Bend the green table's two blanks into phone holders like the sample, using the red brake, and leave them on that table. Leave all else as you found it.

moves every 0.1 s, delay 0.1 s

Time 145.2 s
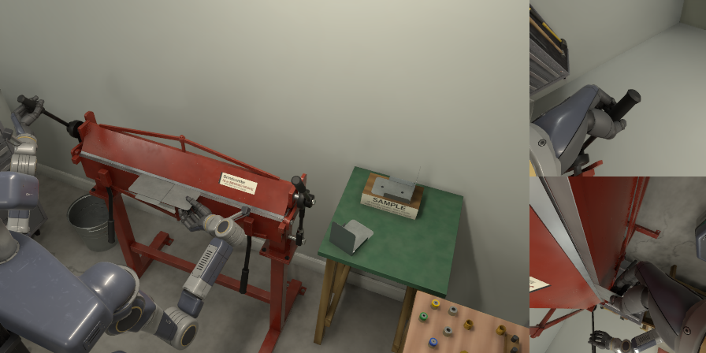C544 R444779515434474570481596518002t516537624i522553625m506554625r488553622l473550609e445797412 L320720572545473585589505455003t517464624i522442627m504449625r486441625l469442611e316795466

R514500488t500489500i500513501m500513500r500514500l499517501 L503497502499501500500t499512500i499488499m500489499r501490498l503485498
R516501485500500499500t500482500i500521500m499518500r500516500l499520501 L502498501t499519500i499485498m500478501r501484497l504478497
R516502483500501497500t499487500i499517499l500518500 Lt499514500m500482501r501487497l502487498
R514504481499501493500t499493500m499509500r500509500l500511499 L498500496t499506500i500494499m500489501r501493498l501495500
R512507479497502490500i499502500 L495501490r501499499
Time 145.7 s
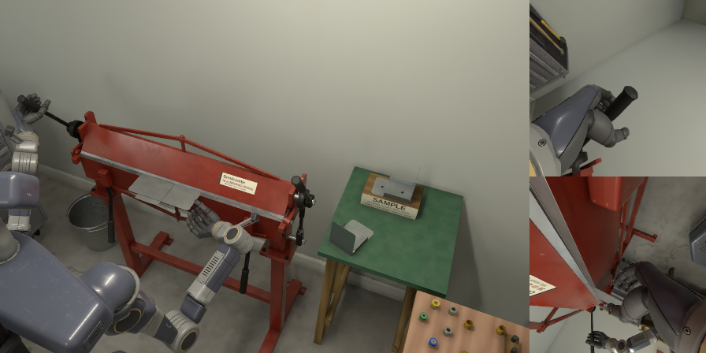C544 R452780507434478571486597518038t515520624i521574625m505573625r488571622l472574609e446798409 L321720572546474585589505454040t515481624i521425626m504427626r487424622l473422609e315795466

R510509476496503487500t500499500m499502500 L491504483i500501500l500501500
R509511475496503484500 L488506476
R509512475496503483500 L487509473499499500500
R509512474496504483500 L489512474
R508513475496504483500 L496520477497498499500
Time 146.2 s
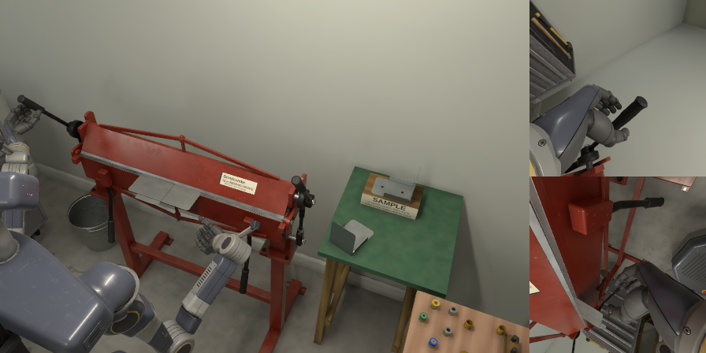C544 R458787494436503576516598510040t515519624i521574625m504575625r488574622l472576609e442800402 L315725561545475586589504455040t515481624i521426626m504426626r488425621l473423609e316799455

R508513476495504483500 L502528480495496498500
R509514477495504483500 L510536484493493498500
R509515479495503483500 L515543487491492498500
R509516483496503483500 L518547489490492497500
R509516486496504482500 L518547490490492497500
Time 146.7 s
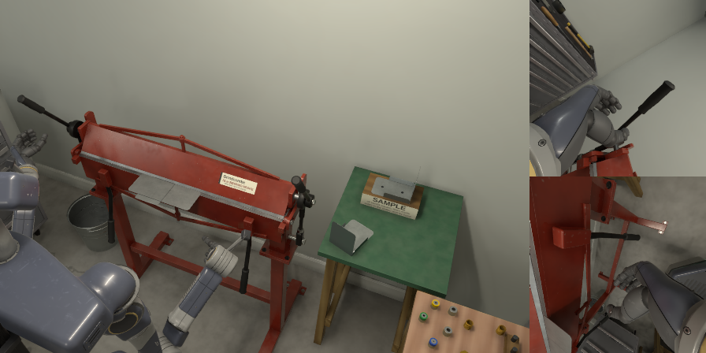C544 R463797482446529579547588500040t515519624i521574625m504575625r488574622l472576609e434803395 L320746553533487593594495466040t515481624i521426626m504426626r488425621l473423609e325804438

R509517488495504482500 L518547490490493498500
R510519490495504483500 L517547490490494499500
R510521493496504483500 L517547491489495500500
R510521496496504483500 L517546491488497501500
R511522499495504483500 L516546492488499503500
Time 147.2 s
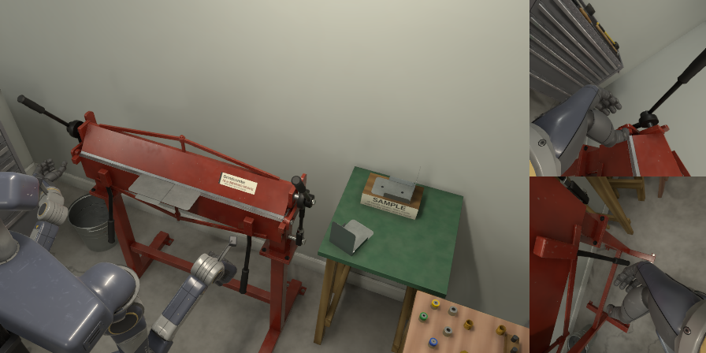C544 R470808478466551579573568488040t515519624i521574625m504575625r488574622l472576609e423804388 L330773548523506597597488478040t515481624i521426626m504426626r488425621l473423609e326804426

R511524501495504483500 L516546493488501504500
R512525503496504483500 L517546493487503505500
R512525503496504483500 L516546493487504505500
R512525503496505482500 L515546494487506506500
R512526503496505482500 L515545494486508507500
